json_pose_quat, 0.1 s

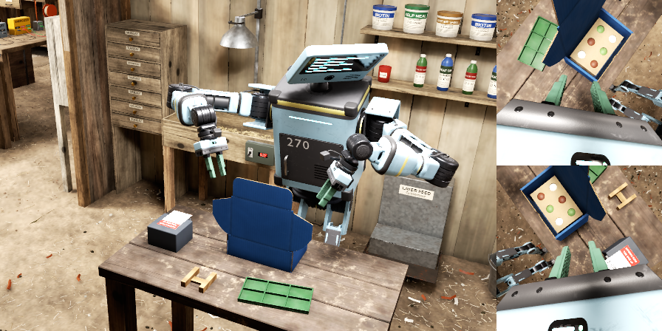R 488 -208 247, 25 42 -87, 91 -41 6, 35. L 491 172 244, 25 -42 -87, -91 -42 -5, 46. Base. Camera 1999 573 1032, -84 -37 -40, -42 91 4
{"right": {"position": [0.488, -0.208, 0.247], "rotation": [0.111, -0.809, -0.530, -0.227], "gripper": 0.035}, "left": {"position": [0.491, 0.172, 0.244], "rotation": [0.114, 0.812, -0.526, 0.225], "gripper": 0.046}, "base": [0.000, 0.000, 0.000]}

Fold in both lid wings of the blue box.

{"right": {"position": [0.533, -0.179, 0.244], "rotation": [0.069, -0.773, -0.615, -0.138], "gripper": 0.033}, "left": {"position": [0.535, 0.161, 0.242], "rotation": [0.071, 0.774, -0.615, 0.134], "gripper": 0.045}}
